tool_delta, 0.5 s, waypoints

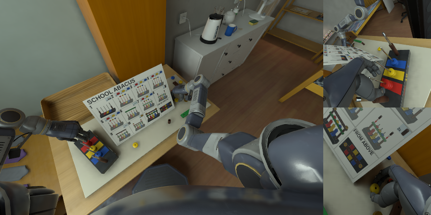R 105 661 489, 0 100 0, -87 -1 49, 23, tips 15 27 124, 24 65 125, 6 66 125, -10 41 64, -21 39 58. L -388 558 175, 0 100 1, -99 0 -14, 36, tips 15 -21 125, 24 -72 126, 6 -73 125, -10 -42 57, -22 -41 51. Base. Head -11 57. Camera 689, 0 84 54, 100 0 0

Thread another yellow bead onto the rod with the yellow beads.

R500500501500500500484t501513497i499494499m500494499r500500495l500501496 L500545406501501500510t500505500i500494500m500497500r499501507l501502507 B500500500 E499500
